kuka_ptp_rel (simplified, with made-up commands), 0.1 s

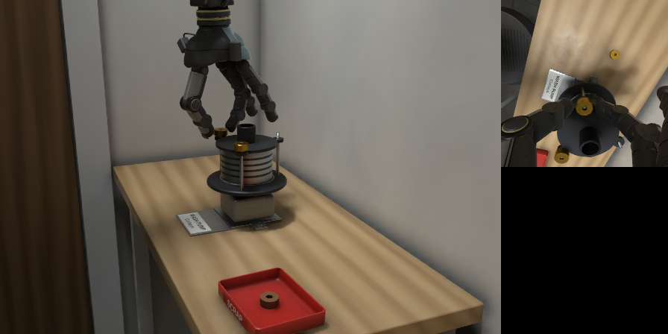R joints 1 18 2 120 0 40 -3, 611 2 171, 5 0 -100, 100 7 5, 31, tips 0 -28 176, 30 106 170, 0 26 178, -30 105 171. Torso joints 517. Camera 51 -839 409, 57 76 -31, 80 -60 0

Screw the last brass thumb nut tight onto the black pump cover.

GRIP(33.6)
SET_index({index_x 0.0, index_y 4.5, index_z -4.2})
SET_ring({ring_x 0.0, ring_y 6.6, ring_z -5.0})
